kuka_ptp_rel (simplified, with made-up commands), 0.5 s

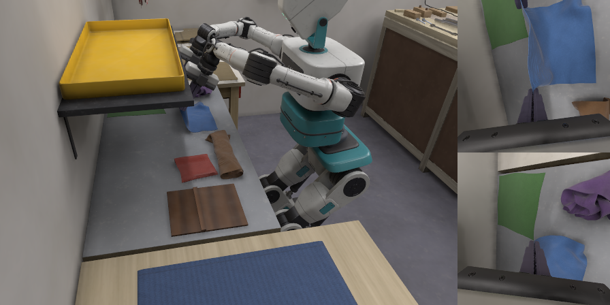R joints 102 69 -90 113 -101 71 -44, 538 -303 109, 53 10 -84, -85 2 -53, 2. L joints 112 -3 -101 81 82 -78 -5, 541 -86 118, 52 -1 -85, -85 2 -52, 2. Torso joints 212. Base. Camera 657 1172 756, -19 -80 -56, -97 22 1

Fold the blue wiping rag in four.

R: PTP_REL {A1 -0.06, A2 1.37, A3 0.67, A4 2.29, A5 -3.95, A6 -2.61, A7 1.57}
R: GRIP(5.5)
L: PTP_REL {A1 1.48, A2 -0.02, A3 -1.20, A4 2.53, A5 -4.38, A6 0.76, A7 3.98}
L: GRIP(0.0)
